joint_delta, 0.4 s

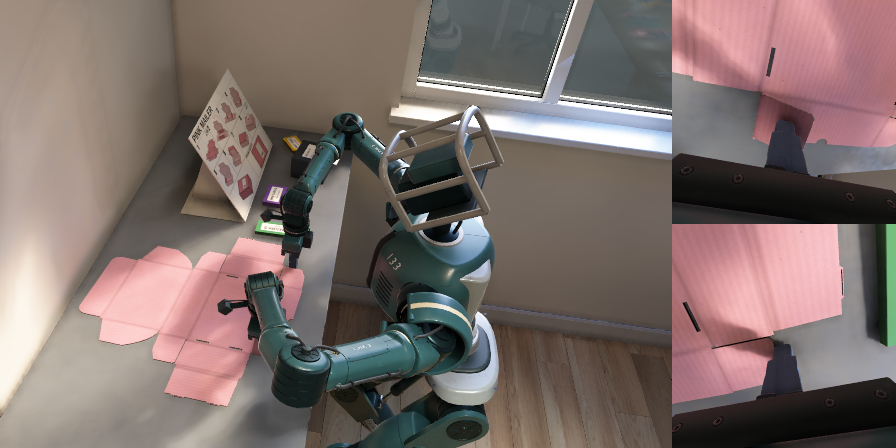R joints 102 52 -107 127 91 -80 79, 356 -183 862, 0 -1 -100, -10 -100 1, 0. L joints 115 40 -117 118 -72 61 -115, 383 100 895, -2 -23 -97, -9 -97 23, 0. Torso joints 312. Base. Camera 245 1042 2031, 1 -77 -64, -99 -8 9

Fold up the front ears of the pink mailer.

R498499500499499504499500 L485405480478454508578500 B500500500
